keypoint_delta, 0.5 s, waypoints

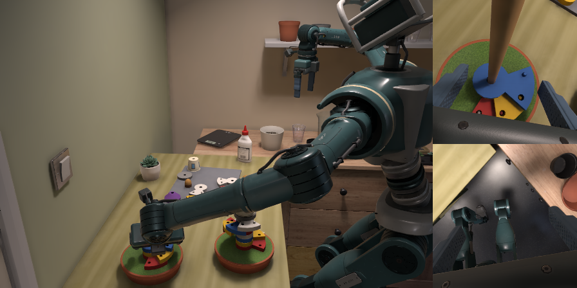R 328 351 1380, 0 100 0, 59 0 81, 110. L -150 576 765, -13 74 66, 98 1 19, 92. Base. Camera 649, 0 38 93, 100 1 0

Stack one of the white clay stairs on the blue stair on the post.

L476403532
